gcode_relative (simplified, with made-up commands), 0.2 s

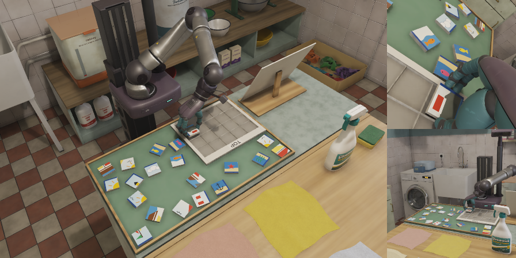R 439 24 49, 0 -6 -100, -1 -100 6, 45, tips 15 14 124, 23 74 126, 6 74 125, -10 42 56, -22 41 51. Base. Camera 1216 -446 950, -60 37 -70, 57 82 -5

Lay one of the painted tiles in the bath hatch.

G91 G1 X0.2 Y0.1 Z-0.4 A0.0 B0.0 C0.0 S30.0
